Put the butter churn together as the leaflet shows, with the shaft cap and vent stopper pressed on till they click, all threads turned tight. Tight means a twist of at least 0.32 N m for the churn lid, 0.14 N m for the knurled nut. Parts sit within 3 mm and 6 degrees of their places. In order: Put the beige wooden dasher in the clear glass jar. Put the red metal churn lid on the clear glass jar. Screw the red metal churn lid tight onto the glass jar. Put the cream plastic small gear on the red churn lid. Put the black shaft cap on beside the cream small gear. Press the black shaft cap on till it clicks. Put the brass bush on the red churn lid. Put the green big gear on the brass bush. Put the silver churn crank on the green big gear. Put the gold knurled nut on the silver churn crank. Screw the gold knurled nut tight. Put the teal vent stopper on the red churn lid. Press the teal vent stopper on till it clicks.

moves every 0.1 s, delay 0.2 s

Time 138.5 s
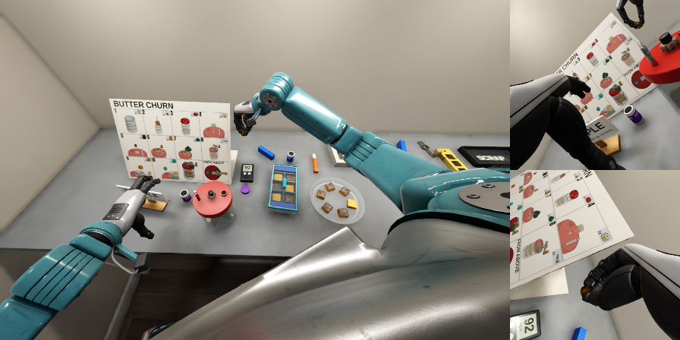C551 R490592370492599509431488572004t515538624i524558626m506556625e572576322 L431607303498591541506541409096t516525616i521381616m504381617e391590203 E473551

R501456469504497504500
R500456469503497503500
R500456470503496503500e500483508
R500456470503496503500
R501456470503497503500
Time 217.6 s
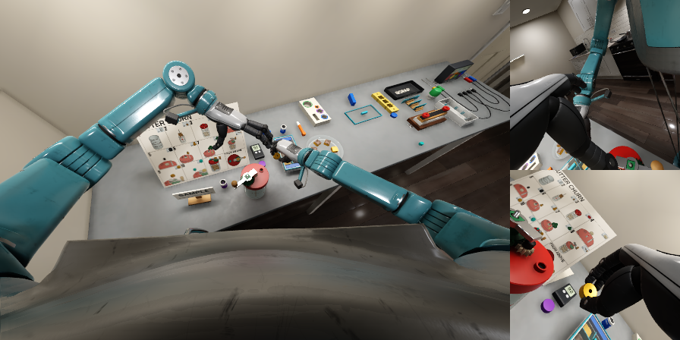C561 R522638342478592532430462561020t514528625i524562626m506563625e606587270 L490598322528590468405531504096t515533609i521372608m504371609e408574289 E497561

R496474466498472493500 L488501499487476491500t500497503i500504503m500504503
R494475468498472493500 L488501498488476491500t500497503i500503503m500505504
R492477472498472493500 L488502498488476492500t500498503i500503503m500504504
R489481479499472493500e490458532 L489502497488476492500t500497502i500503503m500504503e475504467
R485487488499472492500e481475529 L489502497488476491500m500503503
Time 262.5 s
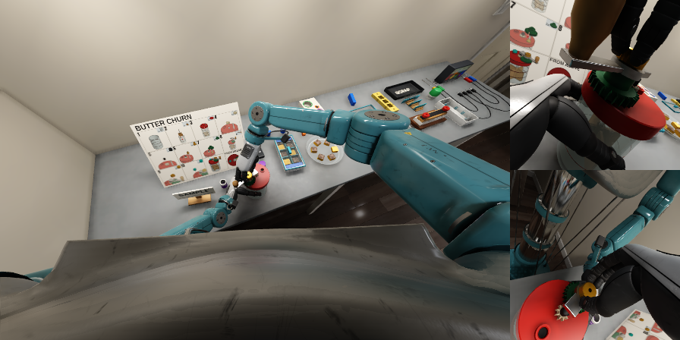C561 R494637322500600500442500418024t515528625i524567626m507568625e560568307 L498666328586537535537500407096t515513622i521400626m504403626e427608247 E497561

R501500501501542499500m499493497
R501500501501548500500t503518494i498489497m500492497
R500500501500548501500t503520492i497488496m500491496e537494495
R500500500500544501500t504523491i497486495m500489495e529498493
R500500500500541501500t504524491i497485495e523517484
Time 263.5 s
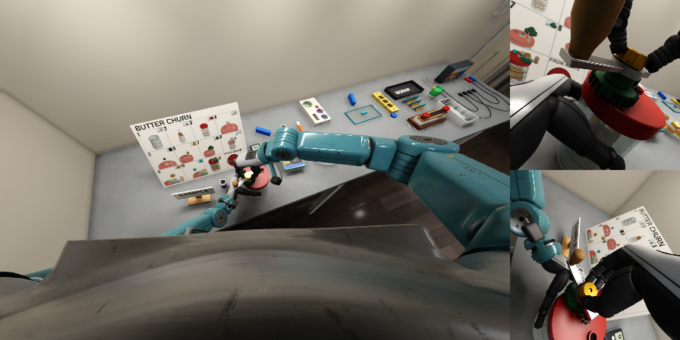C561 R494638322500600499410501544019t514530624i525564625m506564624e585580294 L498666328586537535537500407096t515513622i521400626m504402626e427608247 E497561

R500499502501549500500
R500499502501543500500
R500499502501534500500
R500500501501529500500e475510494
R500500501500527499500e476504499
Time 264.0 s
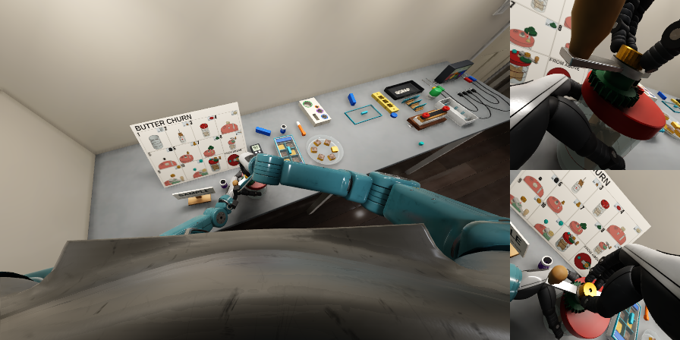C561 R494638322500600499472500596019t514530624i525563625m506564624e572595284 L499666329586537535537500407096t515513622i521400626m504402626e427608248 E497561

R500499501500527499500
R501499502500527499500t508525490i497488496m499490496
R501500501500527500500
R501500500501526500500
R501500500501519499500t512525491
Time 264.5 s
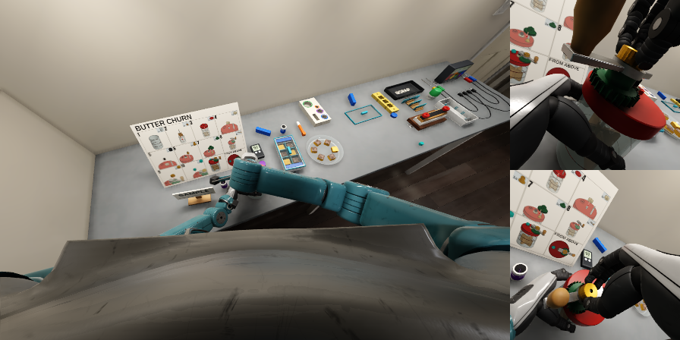C561 R494638323500600499523501597018t509530623i525562625m506565624e558598281 L499666329586537534537500407096t515513622i521400626m504402626e427608248 E497561

R501500500500509499500
hold
Rt514525490m500488495
hold
R500500501500503500500
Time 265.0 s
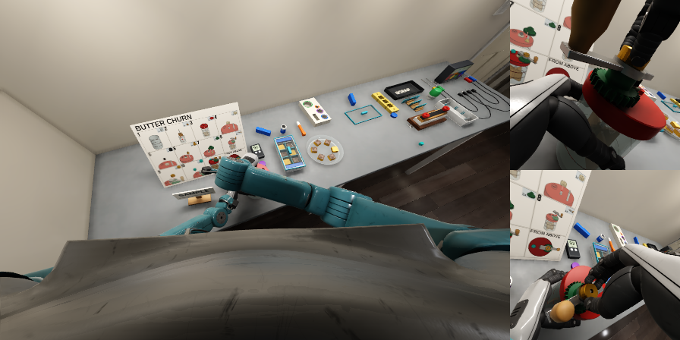C561 R494638322500600500543500590018t509530623i525561624m506565624e553599279 L499666328586537534537500407096t515513622i521400626m504402626e427608248 E497561

R500500501500508500500t514526490e493498502
R501500500500508500500
hold
Rt515526490i496488496
hold
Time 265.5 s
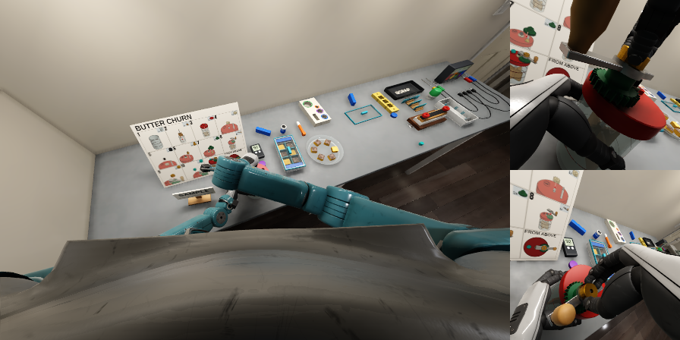C561 R494638322500600500551500586018t510530623i525561625m507565624e551598279 L499666328586537534537500407096t515513622i521400626m504402626e427608248 E497561

Rt516526490 Lt500484503i499513502
hold
L501500500
Rt516527489m498488495 L502500500
Rt509525490i498489496 L502500501t501484503i499511502m500510500
Rt498520493i498488496m499485495
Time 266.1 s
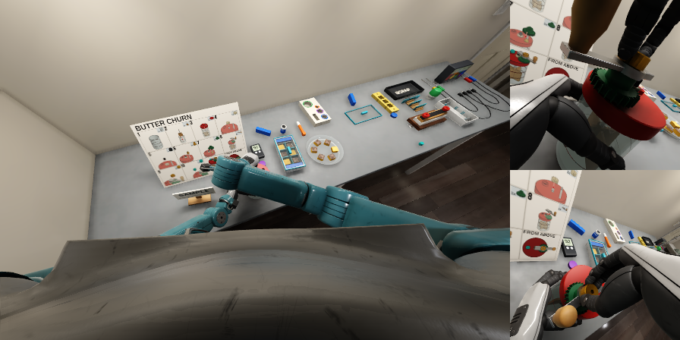C561 R494638323500600501551500586011t525535622i523559624m506564624e551598279 L499666328586537534537500407096t515513622i521401626m505402626e428608248 E497561

Rt491507498i499491497m500489496
R499500498t491506499
Rt492508498i499490497m500489496
Rt495508497i499489496m500489496 L501500503t502485503i499509502m500509500
Rt494503499i500493498m500492497 Lt501494502i499504501m500504500
Rt491490503i501503500m500501499 Lt500501500i500501500m500499500
Rt489478506i501512501m500509501 Li500499500
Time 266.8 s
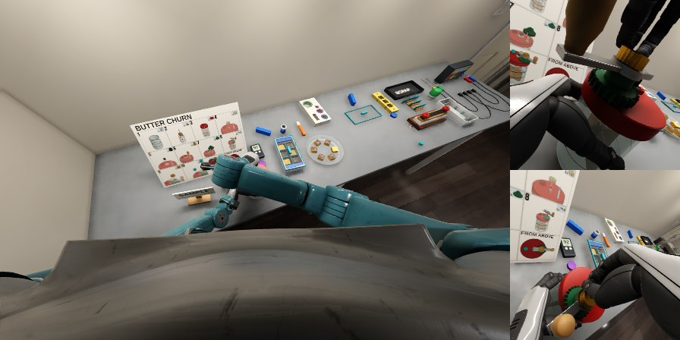C561 R494637323500600501552499586000t527549618i523556624m506559624e551598280 L499666328586537535537501407096t514514622i521400626m505402626e428608247 E497561

Rt489475506i501513501m500511501 Lt500499500i500498500m500498500
Rt489474505i500510501m500510502 Lt500498501i500497500m500497500
Rt489478502 L500499503t500499500i500497499m500496500
Rm500501500 Lt501503498i500490495m500490497
Rt499499500 Lt501508495i500483490m499485494
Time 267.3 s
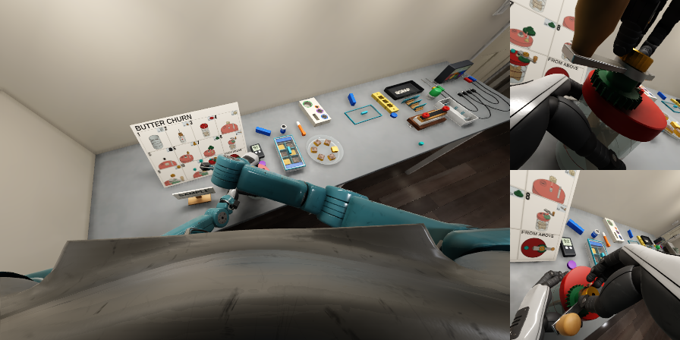C561 R494638323500600500552500586033t514521624i524569626m506570626e551598279 L500666329586537535537500407096t514518621i521397625m505399626e428608247 E497561

Rt503505500 Lt506510492i500483489m499483491
Rt503507500 Lt506510492i500490494
Lt501504496i500497498
Lt496500500
Lt496498502
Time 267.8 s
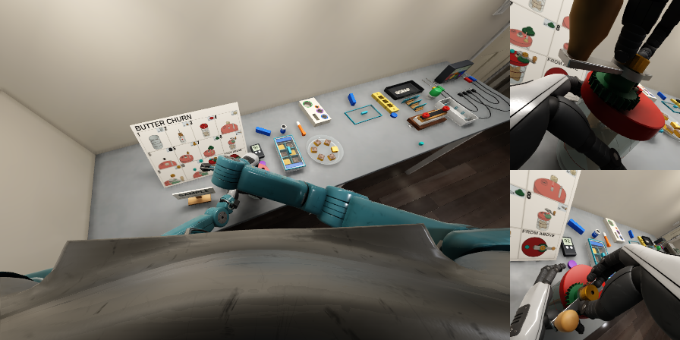C561 R494638323500600500551500586032t514523624i524569626m506570625e551598279 L500666329586537535537500407096t519531612i521379615m504380617e428608247 E497561

hold
Lt500498501
hold
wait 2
Re503494510
Re507484524
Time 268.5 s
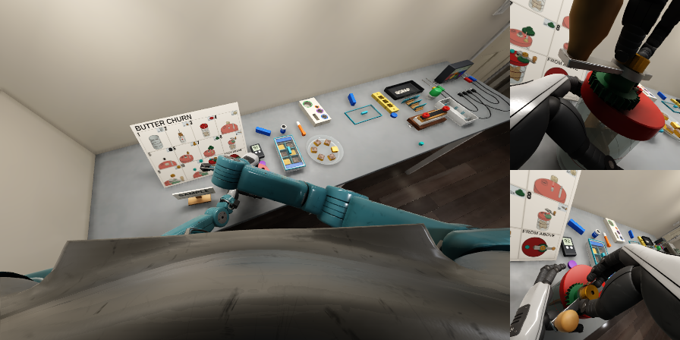C561 R494638323500600500551500586031t515524624i524569626m506570625e551598279 L500666329586537535537500407096t516527614i521380615m504379617e428608247 E497561

Re507477531
Re506474532
Re503471530
Re500469528
Re497467527
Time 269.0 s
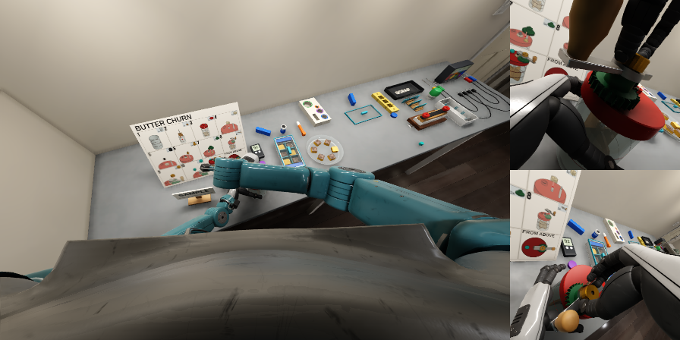C561 R494638323500600501551500586031t515524624i524570626m506570625e554587294 L500666329586537535537500407096t516527614i521380615m504379617e428608247 E497561

Re494465525
R499499500e491463522
Re488461519
R500499500e486462516
R501497500e491476509 L497498499
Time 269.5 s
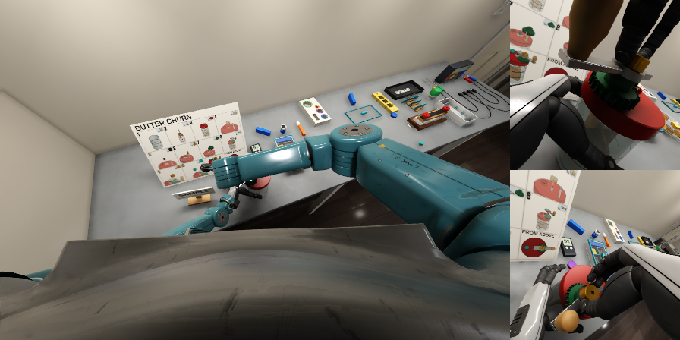C561 R494638323500600501551500586031t515524624i524570626m506570625e550568307 L500666329586537535537500407096t516527614i521380615m504379617e428608247 E497561

R500493500e498488504 L494496498
R499486500 L489493495
R500479500 L483490493
R500476500 L477487491
R500477500 L474485490
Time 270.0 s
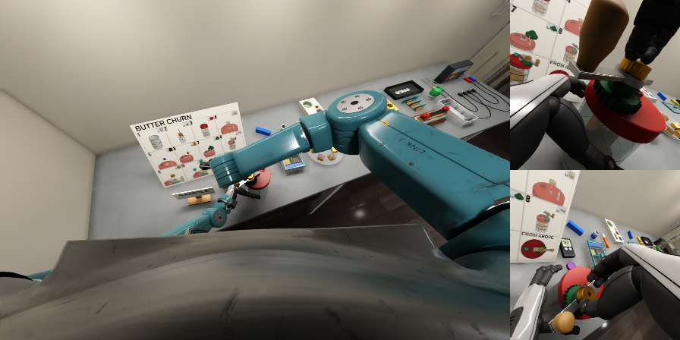C561 R494633323500600500551500586031t515524624i524570626m506570625e549559310 L496664327586537535537500407096t516527614i521380615m504379617e423608243 E497561

R500482500 L473485489
R500489500 L473486489
R500495500 L475488490
L478490492
L484493494
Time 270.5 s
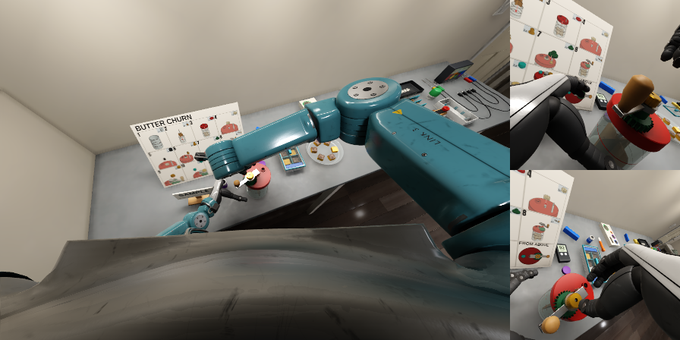C561 R494624323500600500551500586031t515524624i524570626m506570625e550555311 L482657322586537535537500407096t516527614i521380615m504379617e410605233 E497561

L490495497
L496498498
hold
L500500500
hold
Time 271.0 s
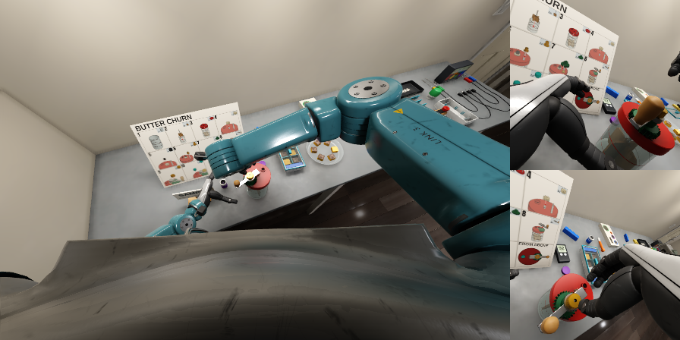C561 R494624323500600500551500586031t515524624i524570626m506570625e550555311 L476654319586537535537500407096t516527614i521380615m504379617e405602231 E497561

hold
hold
R505500503501499500500t501499500i500501500m500501500 L497497503500500503500
R510500505502497500500 L495492507501501506500
R515500508504495499500i500501500e514492504 L493488509502501508500
R518500509504494499500t500499500m500501500e516490504 L491486510503502510500
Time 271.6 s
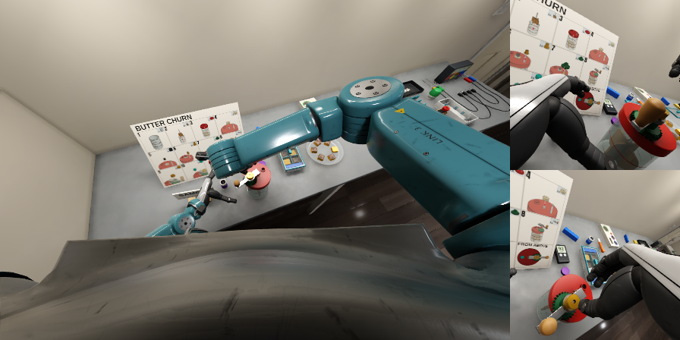C561 R496624324500600502549499587032t515523624i524570626m506570625e552555312 L475652321585540534537502407096t516527614i521380615m504379617e407603229 E497561

R519500510504494500500 L487488508502501511500e550512471
R522500512506493500500 L484486510502501513500e543508483
R533500519509489499500 L477480516503501519500e524505497
R543500524510486498500 L472472523504502524500e503503509
R547502526510485498500 L470468526504502527500e495502517
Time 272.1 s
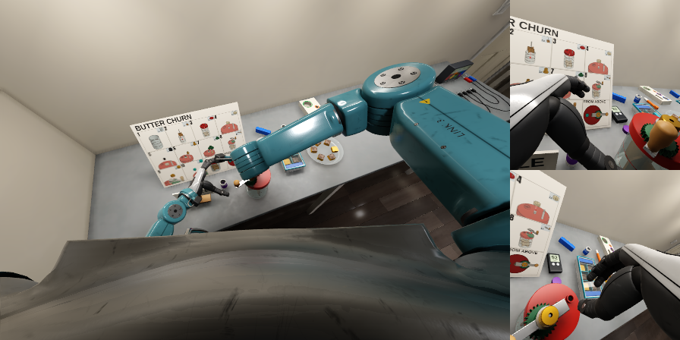C561 R508624331500599513536488592033t515522624i524571626m506571625e564549313 L466645327574558534532515406096t516527614i521380615m504379617e426608218 E497561

R547505526510485499500e554495489 L469468526505502528500e495502521
R546508525510485499500e559509480 L470469526505502527500
R546510525510485498500e560516472 L471469525505503527500
R546512525510485497500e557518466 L472469525505503527500
R545513525510486497500e549517464 L472470524505503526500
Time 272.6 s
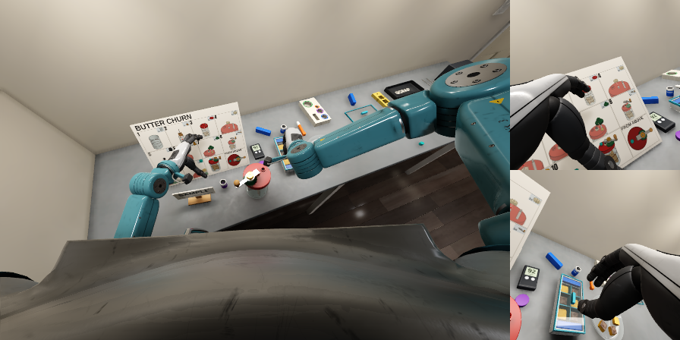C561 R533627346497595530509470595034t515522624i524571626m506571625e594549305 L449629341539584538514535407096t516527614i521380615m504379617e422609229 E497561

R541512523509487497500e537511469 L475474521504502524500
R534510519507489498500e523504479 L480479518503502520500
R523507513505492499500 L486485512503501513500
R514504508503496500500 L491491507502501508500
L496496503
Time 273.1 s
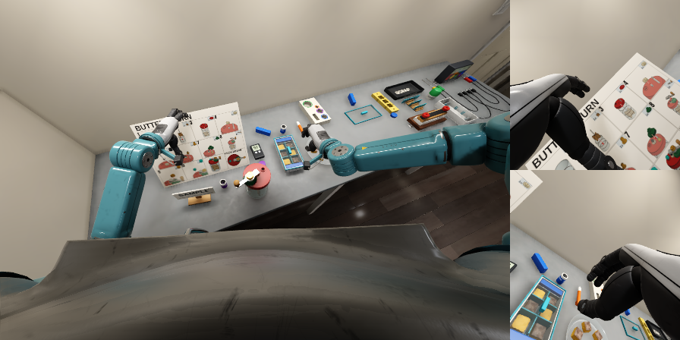C561 R552632357493590542486457589034t515522624i524571626m506571625e611553292 L435616351506590543495543410096t516527614i521380615m504379617e415606242 E497561

R501500501500500500500 L499499501500500501500
R500500500
hold
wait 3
Re501501500 Le500503501
R500499500e502502500 Le499506502
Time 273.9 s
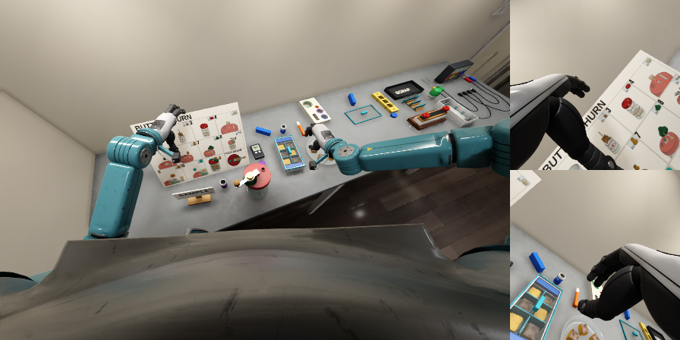C561 R554633358493590543485456589034t515522624i524571626m506571625e612554291 L434615352503590543494543410096t516527614i521380615m504379617e414606243 E497561

R500499500e503503499 Le498508504
Re504504499 L500499500e498509505
Re505505498 Le498511506
Re505506498 Le497513507
Re506507498 Le497515509
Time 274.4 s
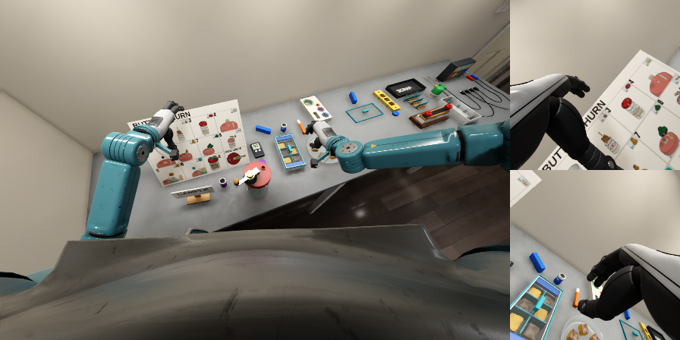C561 R554628357493590543486457589034t515522624i524571626m506571625e614551290 L434610352503590543494543410096t516527614i521380615m504379617e414605244 E497561

Re506508497 Le497517510
Re507508497 Le497517511
Re506509497 Le497517512
Re506509497 Le497517512
Re506510497 Le497517513
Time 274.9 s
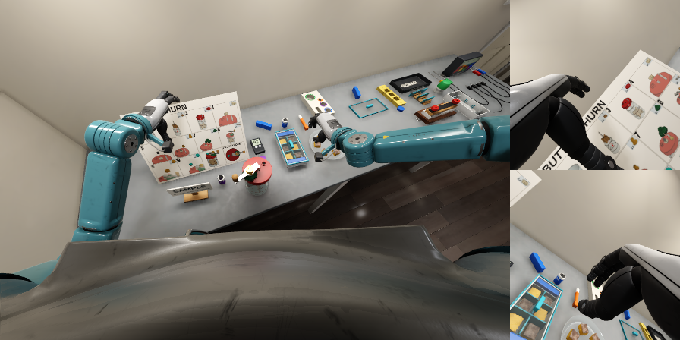C561 R554617357493590543485456589034t515522624i524571626m506571625e617545288 L434600351503590543494543410096t516527614i521380615m504379617e412604249 E497561

Re506510496 Le497516514
Re506510496 Le497516514
Re505510496 Le497515515
Re505511496 Le497515515
Re505511497 Le497515515
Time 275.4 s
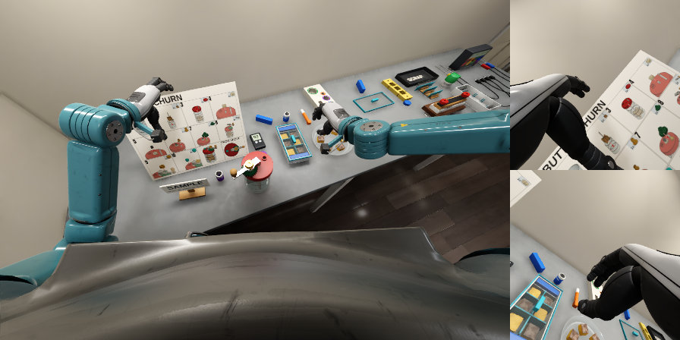C561 R554606355493590543485457589034t515522624i524571626m506571625e620539285 L434589349503590543494543410096t516527614i521380615m504379617e410601254 E497561

Re505511497 Le497514516
Re504509497 Le498512514
Re503508498 Le498509511
R500501500e502506498 Le499507509
Re502505499 L500501500e499506507
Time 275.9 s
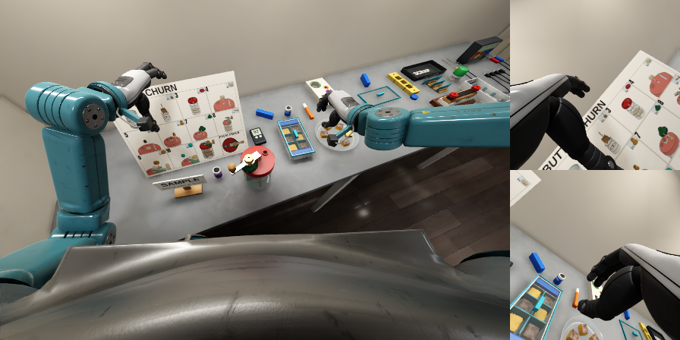C561 R554596353493590543485456589034t515522624i524571626m506571625e622534281 L435579347503590543494543410096t516527614i521380615m504379617e409598260 E497561

Le499504504
hold
hold
L500501500
hold
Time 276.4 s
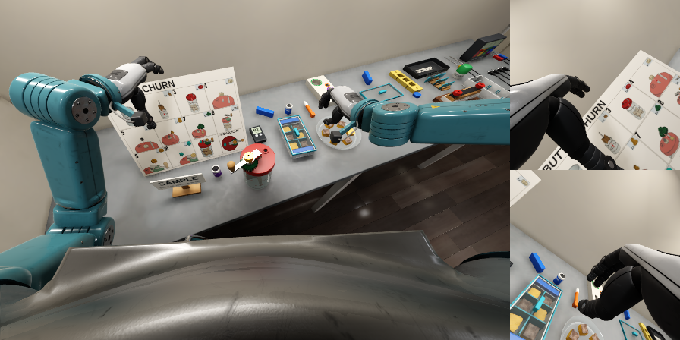C561 R554594353493590543485456589034t515522624i524571626m506571625e623533281 L435576347503590543494544410096t516527614i521380615m504379617e409597262 E497561

hold
hold
B500498502
B498491508
B496481516
B494471524
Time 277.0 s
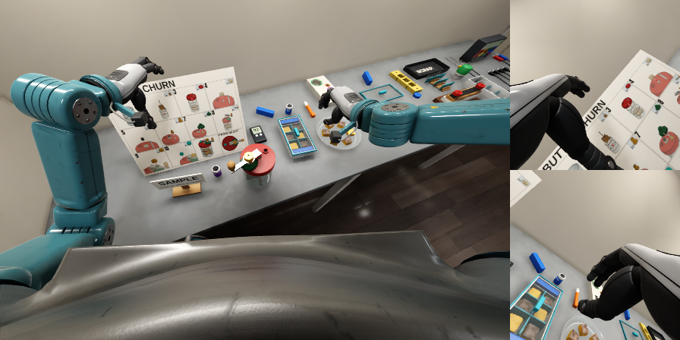C561 R555594353493590543485457589034t515522624i524571626m506571625e624533280 L435577347503590543494543410096t516527614i521380615m504379617e410597261 E497561

B492462532
B490454539
B489448545
B489443550
B489439553
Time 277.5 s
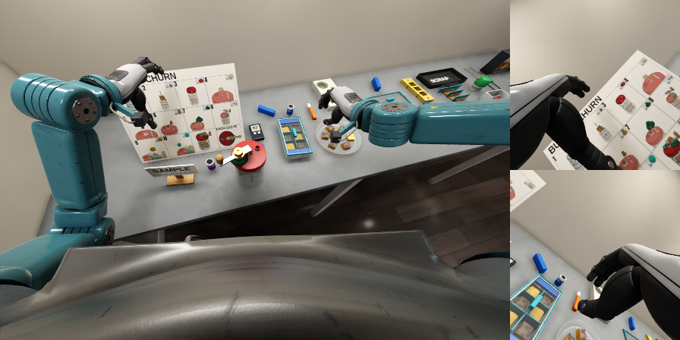C561 R554594353493590543485456589034t515522624i524571626m506571625e623533281 L435576347503590543494543410096t516527614i521380615m504379617e409597262 E497561

B488436555
B488435556
B488435555
B489438553
B489442550
